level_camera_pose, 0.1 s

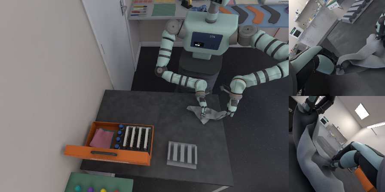R 304 976 542, -5 82 -57, -6 -57 -82, 0, tips 13 33 106, 19 42 105, 5 40 107. L 443 933 519, 0 100 0, 20 0 98, 0, tips 13 -36 103, 18 -47 105, 3 -46 105. Base. Camera 1010, -6 80 59, 100 8 0
R576744386495582443494443418000t500500500i500500500m500500500 L611733380500600500520500598000t500500500i500500500m500500500 B500500500

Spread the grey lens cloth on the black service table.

R576743385495584445494445417000t502527489i497486493m500491495 L611732380500600500520500598000t501485493i498512495m501506497
